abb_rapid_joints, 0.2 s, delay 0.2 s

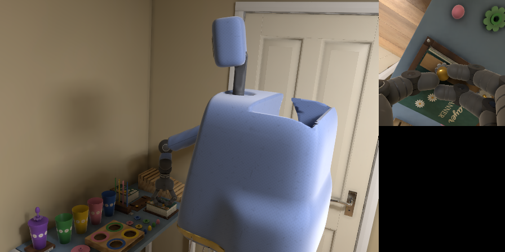R joints 67 62 -96 99 -65 -14 93, 646 -478 66, 0 1 -100, 86 50 0, 1, tips 0 -15 159, 15 16 161, -15 0 156. Torso joints 921. Base. Camera -346 992 1034, 48 -84 -26, -86 -51 6
MoveAbsJ [67.1,62.2,-96.1,98.6,-65.1,-14.0,93.5], vmax, fine, tool0;
g_MoveTo 1.0;
Set_thumb [0.0,-15.3,158.7];
Set_index [15.2,16.1,161.1];
Set_middle [-15.2,0.2,155.9];
Set_torso [921.4];
Set_base [0.0,0.0,0.0];

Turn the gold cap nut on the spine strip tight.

MoveAbsJ [64.8,62.5,-93.1,98.6,-66.0,-14.8,125.9], vmax, fine, tool0;
g_MoveTo 0.6;
Set_thumb [0.0,-4.1,152.1];
Set_index [15.2,4.4,155.3];
Set_middle [-15.2,-0.2,155.8];
Set_base [0.1,0.0,0.0];
